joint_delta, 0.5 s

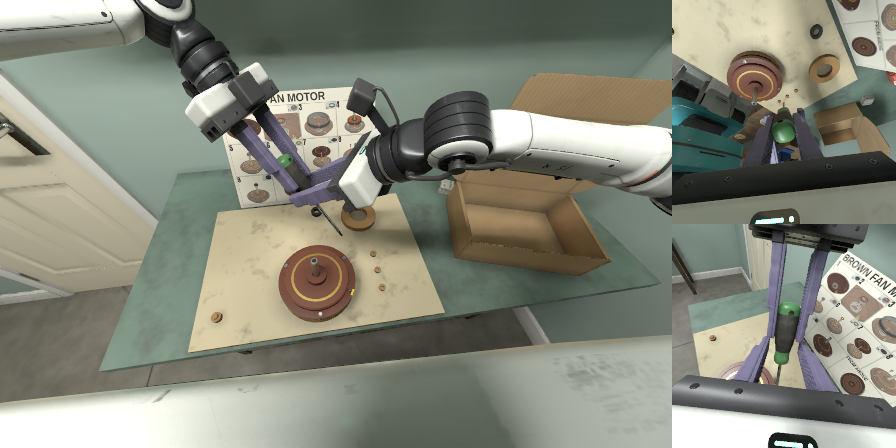R joints 81 44 -80 127 -115 51 -151, 444 22 233, 39 66 -64, 87 -50 0, 50. L joints 110 30 -109 81 144 -76 101, 451 38 257, -30 -51 -81, 86 -51 0, 32. Torso joints 392. Base. Camera 143 -7 531, 59 -5 -81, -9 -100 0

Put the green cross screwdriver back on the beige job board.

R500500500500500500500450 L500500500500500500499490 B500500500
